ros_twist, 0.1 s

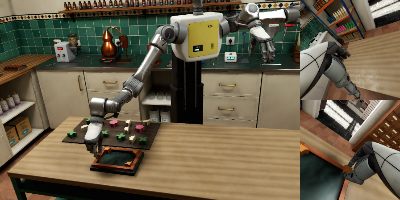R 518 -797 916, 1 0 -100, 79 -61 0, 6, tips 16 34 134, 17 65 135, 7 49 67, -11 47 60. L 564 46 1263, 0 0 -100, -100 0 0, 104, tips 9 10 133, 25 -112 135, 6 -113 135, -11 -113 131. Base. Camera 1588 -875 1631, -87 29 -40, 34 94 -7

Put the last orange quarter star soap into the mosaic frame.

right_twist: {linear: {x: -0.006, y: 0.000, z: -0.022}, angular: {x: 0.01, y: 0.00, z: -0.09}}
right_gripper: {position: 0.000}
right_thumb: {thumb_x: 0.000, thumb_y: 0.000, thumb_z: 0.000}
right_index: {index_x: 0.000, index_y: 0.000, index_z: 0.000}
right_middle: {middle_x: 0.000, middle_y: 0.000, middle_z: 0.000}
right_ring: {ring_x: 0.000, ring_y: 0.000, ring_z: 0.000}
left_twist: {linear: {x: 0.000, y: 0.000, z: 0.000}, angular: {x: 0.00, y: 0.00, z: 0.00}}
left_gripper: {position: 0.104}
left_thumb: {thumb_x: 0.000, thumb_y: 0.000, thumb_z: 0.000}
left_index: {index_x: 0.000, index_y: 0.000, index_z: 0.000}
left_middle: {middle_x: 0.000, middle_y: 0.000, middle_z: 0.000}
left_ring: {ring_x: 0.000, ring_y: 0.000, ring_z: 0.000}
cmd_vel: {linear: {x: 0.000, y: 0.000}, angular: {z: 0.00}}
